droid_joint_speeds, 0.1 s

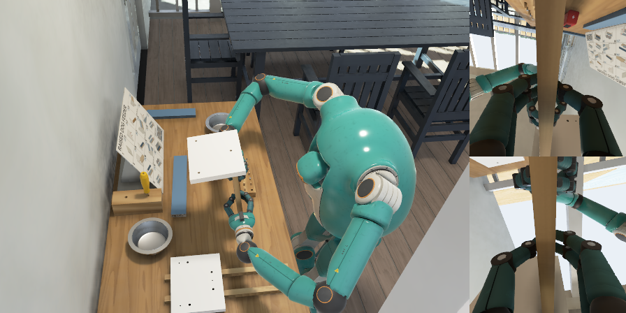R joints 62 63 -66 108 1 34 -16, 417 -8 273, -1 100 1, -99 -1 10, 11, tips 0 -16 145, 12 13 146, -12 12 146. L joints 46 55 -58 102 -14 37 -14, 407 10 184, 2 -100 0, 99 2 -12, 11, tips 0 13 145, 12 -15 146, -12 -15 146. Torso joints 474. Base. Camera 568 958 1283, -11 -72 -68, -99 12 4

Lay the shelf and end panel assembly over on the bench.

[-0.28, -0.10, 0.11, -0.05, -0.07, 0.04, -0.35, 1.00, 0.000, 0.000, 0.000, 0.000, 0.000, 0.000, 0.000, 0.000, 0.000, -0.17, -0.17, 0.07, -0.20, -0.07, 0.13, -0.31, 1.00, 0.000, 0.000, 0.000, 0.000, 0.000, 0.000, 0.000, 0.000, 0.000, 0.000, 0.000, 0.000, 0.00]
